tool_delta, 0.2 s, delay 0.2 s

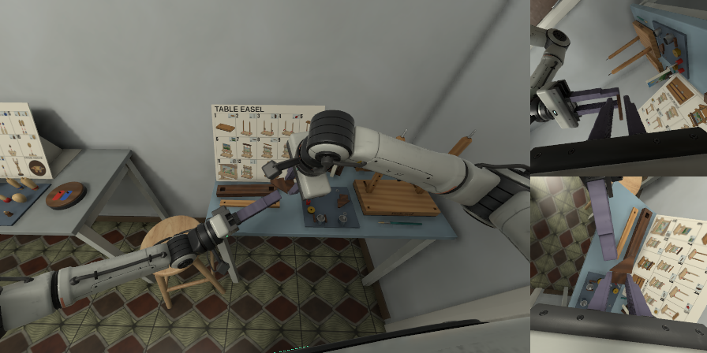R 71 412 343, -9 91 41, -22 -42 88, 29. L 25 430 313, 86 -14 49, -9 90 42, 22. Base. Head -8 48. Camera 1358, 0 74 67, 100 0 0

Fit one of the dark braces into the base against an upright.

R500500500500500500472 L499499520500500500500 E501499
